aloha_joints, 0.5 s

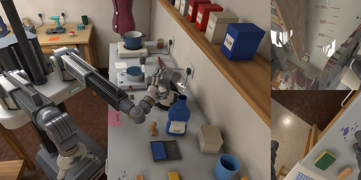R joints 5 105 240 0 -105 -90, 686 -228 203, 0 0 -100, 9 100 0, 126, tips 0 -75 146, 12 74 147, -12 74 147. L joints -7 87 230 74 98 -65, 693 328 307, -1 96 28, 40 27 -88, 101, tips 0 56 146, 12 -62 147, -12 -61 147. Torso joints 646. Camera 1040 -342 826, -50 60 -62, 78 63 -1
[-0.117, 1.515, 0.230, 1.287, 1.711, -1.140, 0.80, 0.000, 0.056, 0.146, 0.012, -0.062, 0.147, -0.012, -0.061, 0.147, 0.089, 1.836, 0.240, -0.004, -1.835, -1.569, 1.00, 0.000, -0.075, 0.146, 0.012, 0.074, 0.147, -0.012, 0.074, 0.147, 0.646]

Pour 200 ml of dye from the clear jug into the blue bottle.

[-0.119, 1.507, 0.242, 1.361, 1.767, -0.912, 0.69, 0.000, 0.021, 0.144, 0.012, -0.033, 0.149, -0.012, -0.029, 0.148, 0.089, 1.836, 0.240, -0.004, -1.835, -1.569, 1.00, 0.000, -0.075, 0.146, 0.012, 0.074, 0.147, -0.012, 0.074, 0.147, 0.646]
